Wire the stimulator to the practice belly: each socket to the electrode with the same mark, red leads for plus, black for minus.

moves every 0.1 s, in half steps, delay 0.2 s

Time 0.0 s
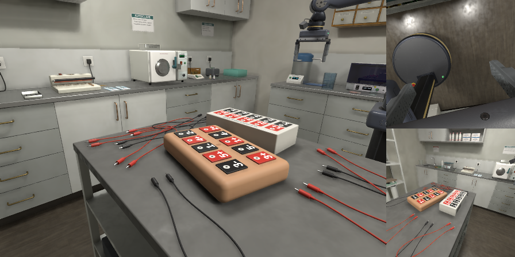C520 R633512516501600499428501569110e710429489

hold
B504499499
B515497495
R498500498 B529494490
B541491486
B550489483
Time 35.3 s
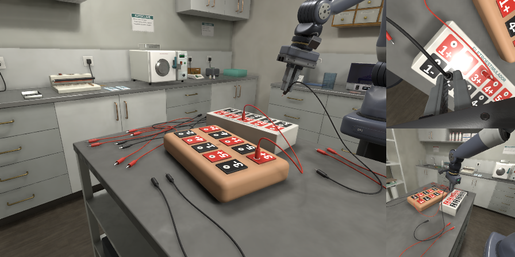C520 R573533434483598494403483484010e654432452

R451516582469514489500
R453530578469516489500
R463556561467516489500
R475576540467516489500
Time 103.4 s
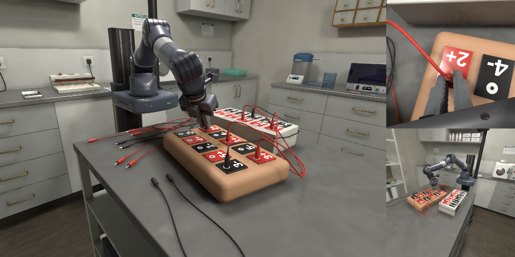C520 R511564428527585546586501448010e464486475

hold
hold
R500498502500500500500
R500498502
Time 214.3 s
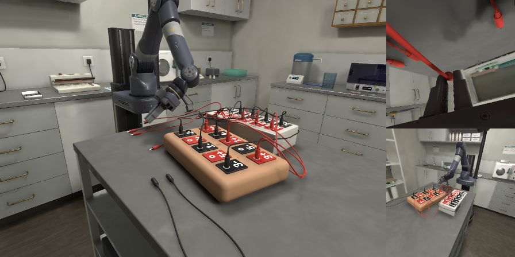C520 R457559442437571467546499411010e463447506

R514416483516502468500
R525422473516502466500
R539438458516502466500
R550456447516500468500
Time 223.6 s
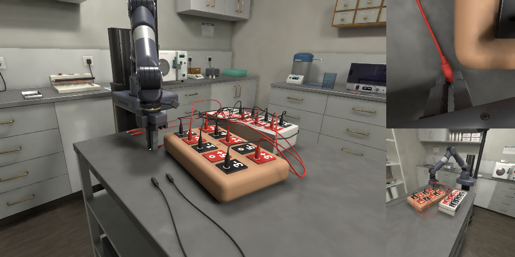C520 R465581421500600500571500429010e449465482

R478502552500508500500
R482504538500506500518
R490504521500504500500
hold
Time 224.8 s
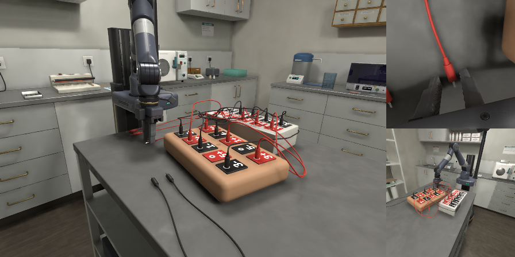C520 R461579434492599492566500425028e450455491

R512476516475498527500
R512478516473496527500
R514480516473496527500
R514484516473498527500
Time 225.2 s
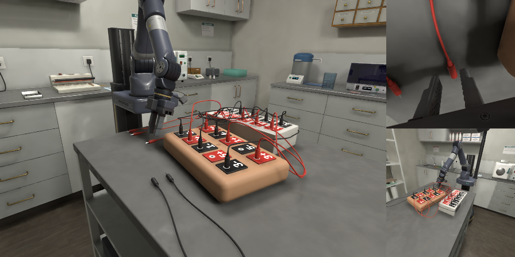C520 R464574437472592473568499427028e459451498

R515488514473498527500
R515492514473496527500
R515494514475496527500
R514496516475498527500
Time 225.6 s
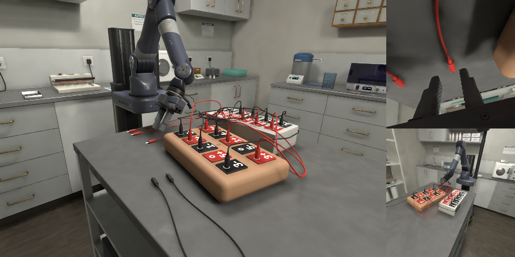C520 R468571440455577454571499429028e469453502

R514498516473498527500
R512500516475496525500
R507500509484498516500
hold
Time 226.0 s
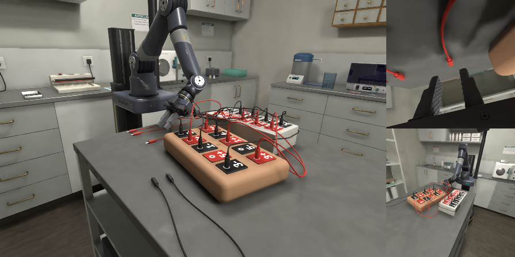C520 R471571443443556440573500431028e480460503

hold
R498498502
hold
R487502490
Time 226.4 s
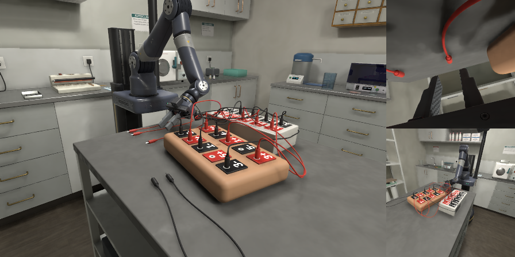C520 R471571444442553438573500431028e482461503

R467508470
R456514459500502500500
R462520463
R473524475
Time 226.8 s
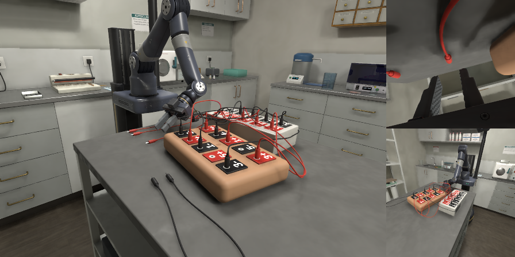C520 R466573438441553439572500431028e479463499

R482530484
R491528491
R496522498
R498512502
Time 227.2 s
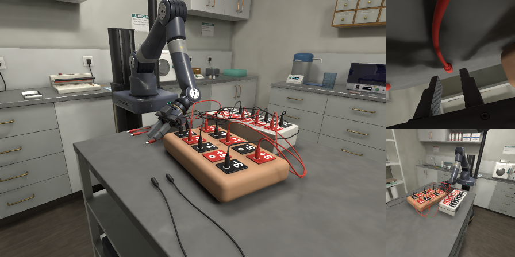C520 R462579434441553439572500431028e478468494

hold
R498502502
R498502502500500500471
hold
R500502500500500498500
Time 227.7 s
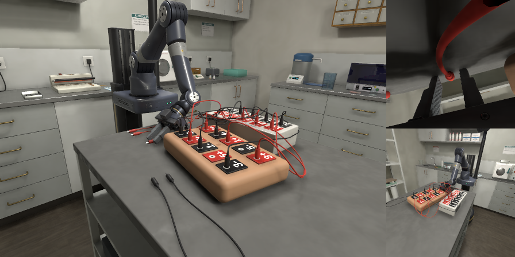C520 R462580434441553439572500431028e478469493

hold
hold
hold
hold
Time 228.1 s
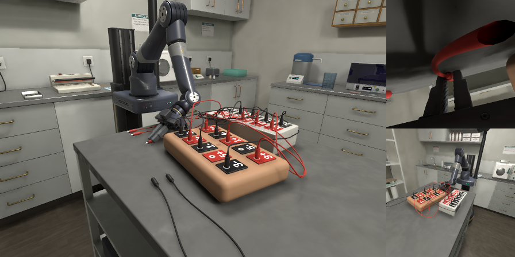C520 R461580434441553439572501430010e478469493

hold
R502484502
R503464508500502496500
R502442516499510488500
R502428518497518477500
R500422520495522471500
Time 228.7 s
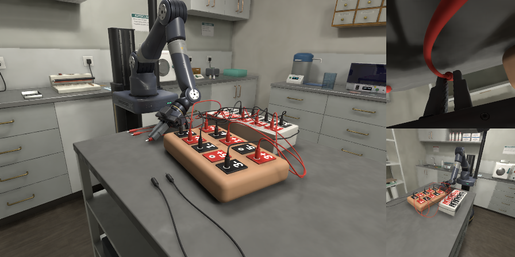C520 R462575435441554440571499429010e476463497

R499422522497524471500
R505424525497524471500
R509428525497524471500
R515432530497524471500
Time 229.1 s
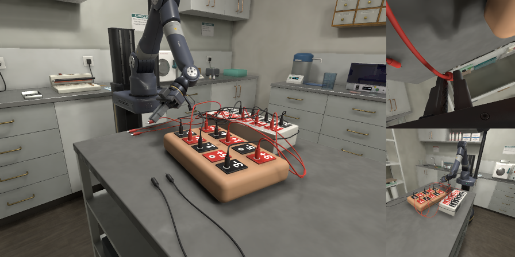C520 R463556440445566449554481418010e466447508

R522436535495524471500
R534444540495524471500
R541454545497522471500
R547464548497522471500
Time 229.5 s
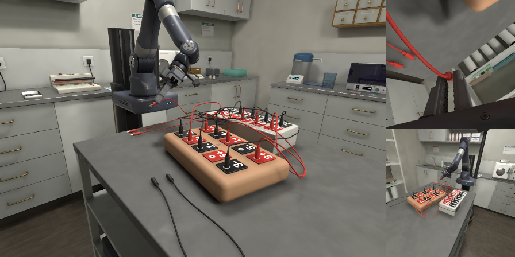C520 R467544447451575455535470411010e459438520

R553474550497524471500
R557484551497524471500
R559490551497524471500
R559492551497522470500
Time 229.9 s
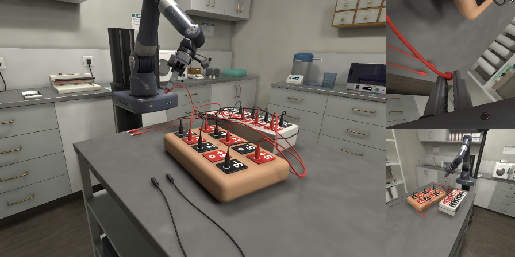C520 R479537457460583461512463408010e456434529

R559494549497522470500
R563494549497524471500
R563494545497524471500
R566494540495522469500
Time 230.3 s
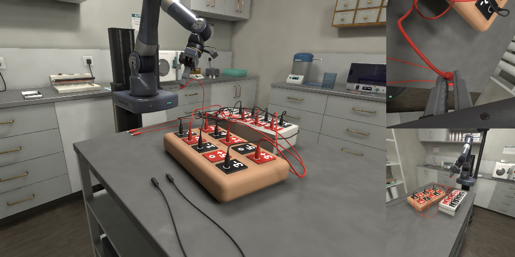C520 R492535468473590465487460409010e456432534

R571492530495522469500
R575494515497522471500
R575496498497522471500
R571496480497522471500
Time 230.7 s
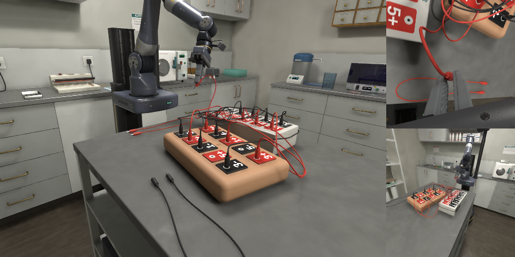C520 R508534476487593465462463415010e458432536

R564496465497522471500
R562500453495524469500
R556506448495524469500
R550520449495522471500
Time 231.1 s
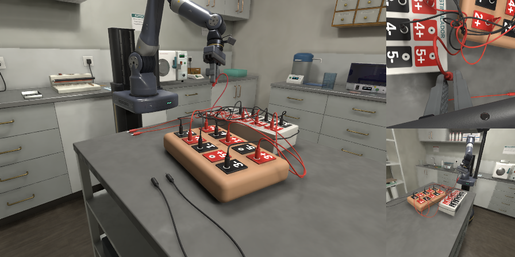C520 R523533471500593464441471425010e464435532

R546534453495522471500
R534554470495522469500
R518566484495522469500
R507562495495522471500
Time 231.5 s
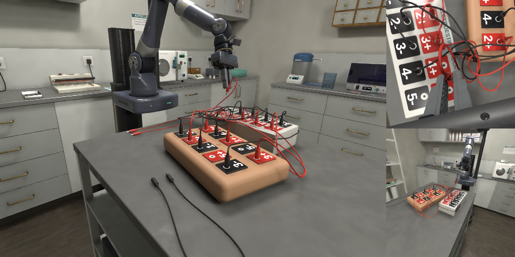C520 R535539460514591460423484438010e470440526

R500548500495522473500
R498526502498514484500
hold
R498498502500500498500
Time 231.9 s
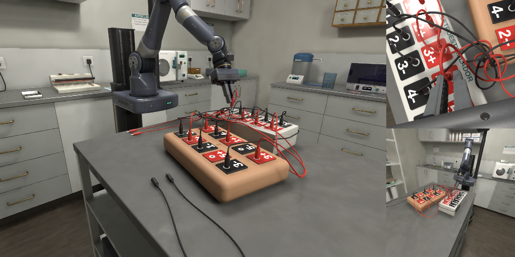C520 R536552459524585454413499451010e473443523

hold
hold
hold
hold
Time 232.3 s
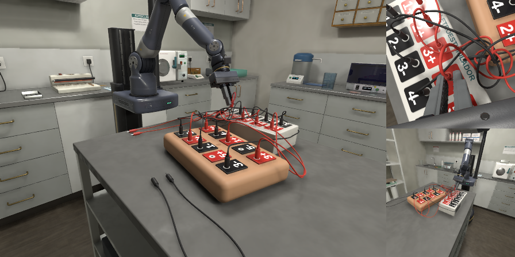C520 R536552459526585454412500452010e473443523

R498498498
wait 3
R494512501
R492524501
R494522499
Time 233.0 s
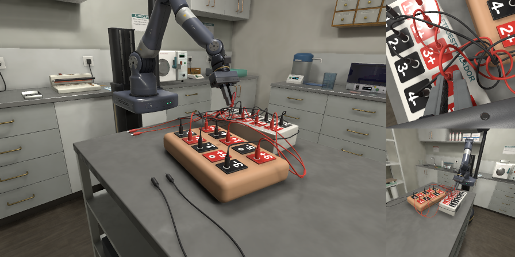C520 R536552459526585454412500452010e473443523

R496514502
R498510502
R498508502
R498508500
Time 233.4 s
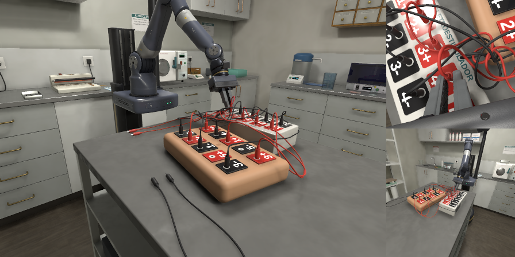C520 R535557459525585454412500452010e475444521

R498510500
R498516502
R498520502
R498524502
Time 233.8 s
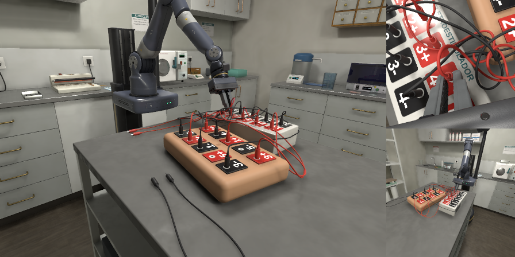C520 R536558459526585454412501452010e476445520

R498526502
R498526502
hold
R496518502504500502500
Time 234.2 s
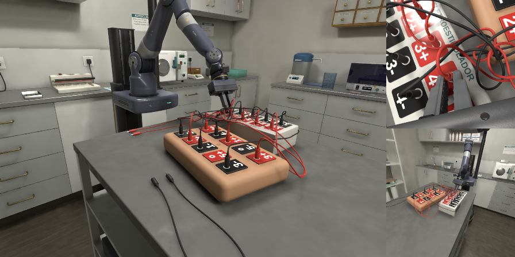C520 R536561459526584453412500452010e477446520

hold
R496516502
R496508502
R496502502
R496498502
R496496502
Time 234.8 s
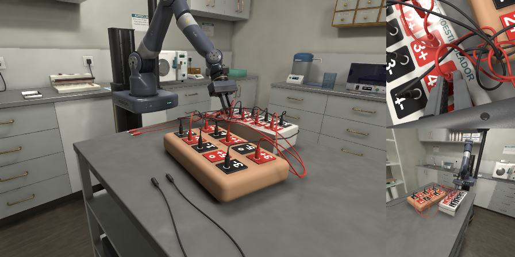C520 R536561459526585453412500452010e476446520

hold
R498494502
hold
hold
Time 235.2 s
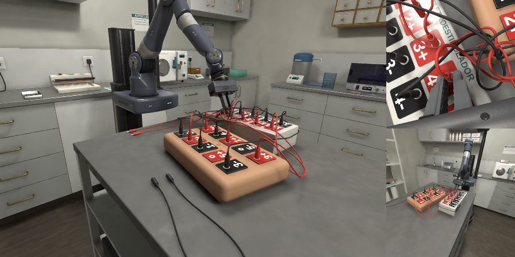C520 R536561459526585454412500452010e476446520

R496494502500500500517
hold
hold
hold
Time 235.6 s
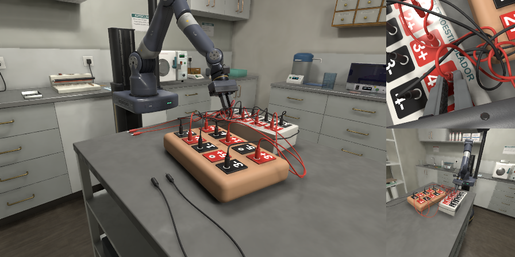C520 R535560459525585454412500452020e476446520

R495490507
R490470517
R483444524
R481420528
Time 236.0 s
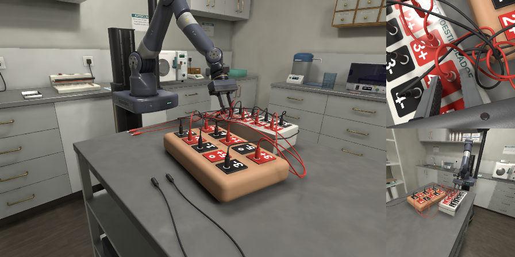C520 R535559460525585454412500452027e474444522

R479406526504498502500
R480400520509494507500
R480398518513492510500
R480400516515492510500
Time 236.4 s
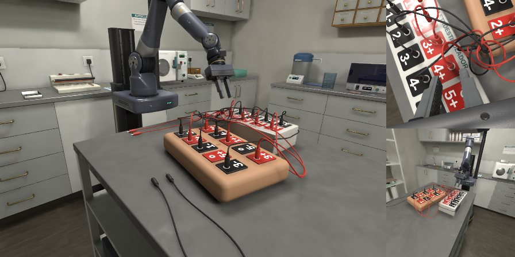C520 R531538466524587457413500450027e462435531

R470404515515490510500
R456412519515490510500
R437428523515492512500
R419456525515492512500
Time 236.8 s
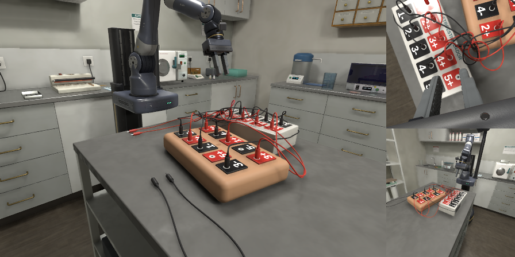C520 R526519469521592468417499445027e451430538

R406478529515492510500
R402492533515492510500
R414498532515490512500
R434500531515490512500
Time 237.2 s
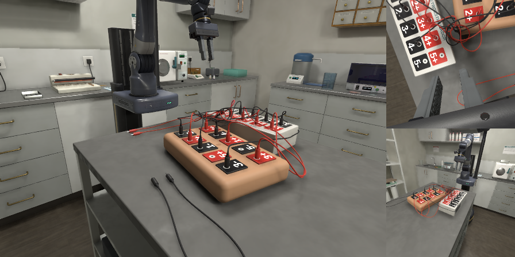C520 R508510475516597479421500439027e440427546

R459500523511494509500
R483500512
hold
hold
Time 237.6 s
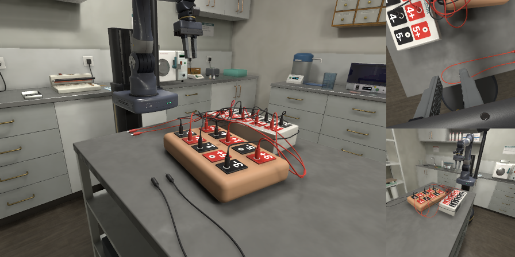C520 R496510481510599489424500435027e436427549

hold
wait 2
R498502498
hold
hold
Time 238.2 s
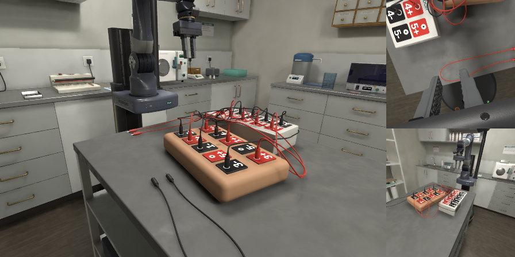C520 R496510481510599489424500435027e436427549

hold
B499498500
B498492500
B497483500
B495473500
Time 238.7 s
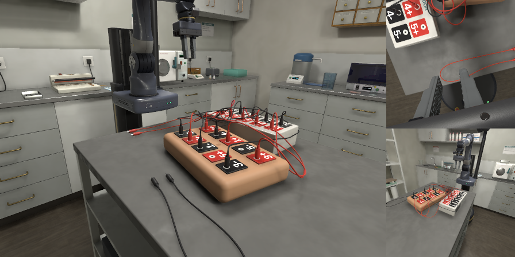C520 R495511481510599489424500435027e435427548

B493465500
B491458500
B490451500
B489445500
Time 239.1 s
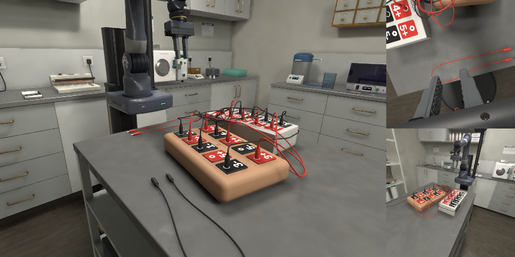C520 R482511473510599489424500435027e422427541

B488441500
B487437500
B486434499
B486432499
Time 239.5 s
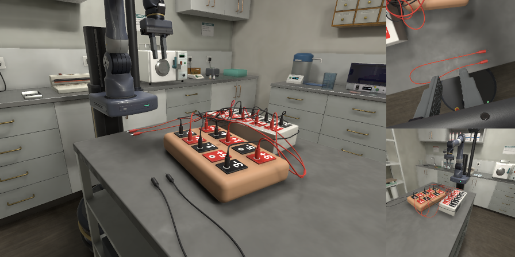C520 R462511462510599489424500435027e400427528

B486433500
B487435500
B487436500
B488440500
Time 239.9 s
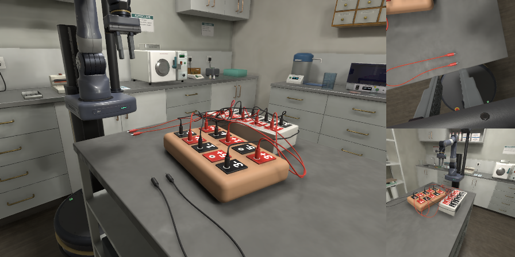C520 R432510445510599489424500435027e373427513

B489445500
B490451500
B491457500
B493465500
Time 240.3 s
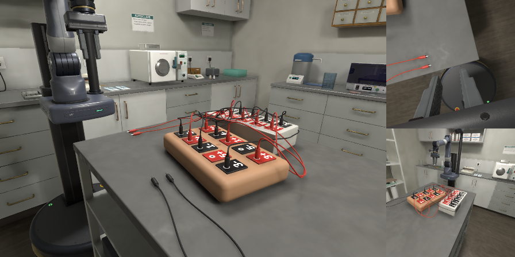C520 R413510434510599489424500435027e352427500

B494473500
B496482500
B498491500
B500497502
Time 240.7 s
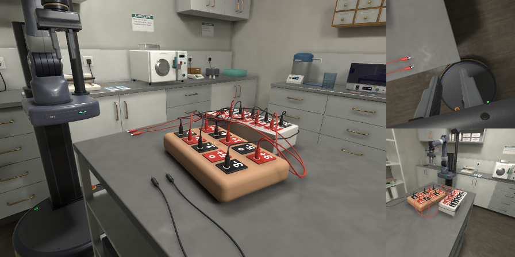C520 R400510426510599489424500435027e340427494

B500495506
B500490513
B500485520
B501480527
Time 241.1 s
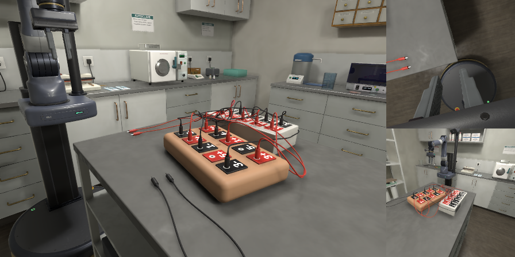C520 R400511426510599489425500434027e339427493

B501476533
R498500498 B501472539
B501467545
B502463551
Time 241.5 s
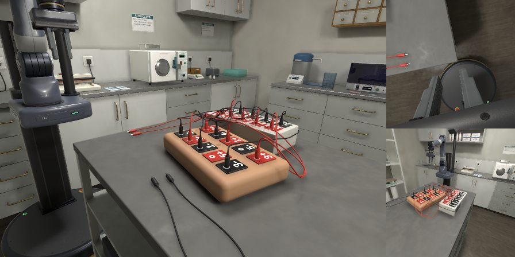C520 R400511427511599490431500427027e333427487

B502459557
B502456561
B503452566
B503450568
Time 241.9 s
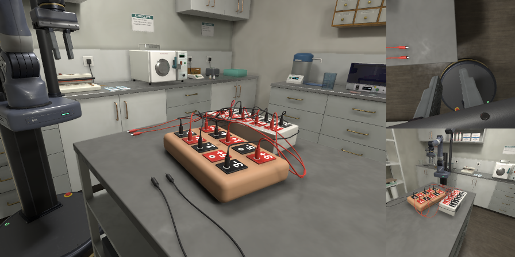C520 R401511428513599492446500416027e325427476

B503448572
B504445577
B504443578
B505441581
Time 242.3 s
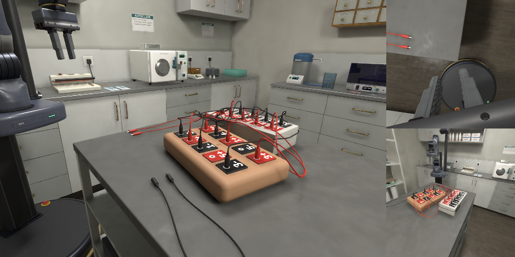C520 R401510430514599494463500407027e317427460

B505440582
B505440583
B504439584
B504440583
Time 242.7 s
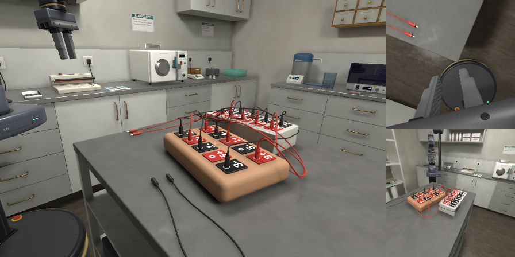C520 R402511431515599498487500401027e313427439

B504440582
B505441581
B505443579
B504444578
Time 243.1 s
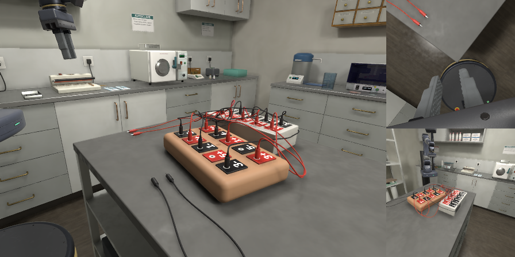C520 R402510433515599502513500401027e313427419

B503446575
B503448571
B503451567
B503454563
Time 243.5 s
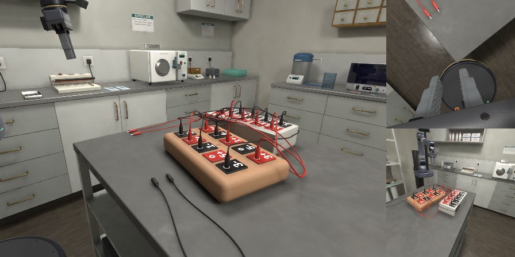C520 R401510435514599505535500407027e318427401

B503457559
B502461554
B502465549
B501469543
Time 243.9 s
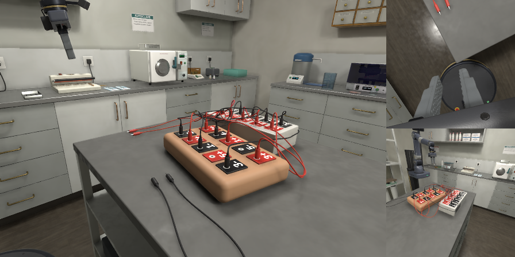C520 R401511437513599508552500415027e326427387

B501474537
B500478530
B500482524
B500487518
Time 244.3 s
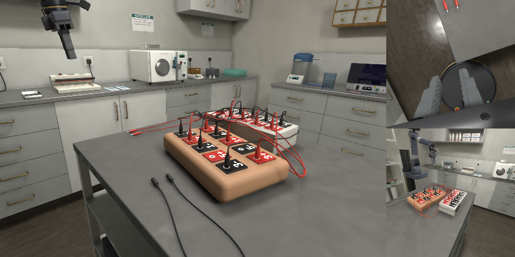C520 R400510438512599510563500422027e331427380

B500493511
B501496504
B503491500
B506478499
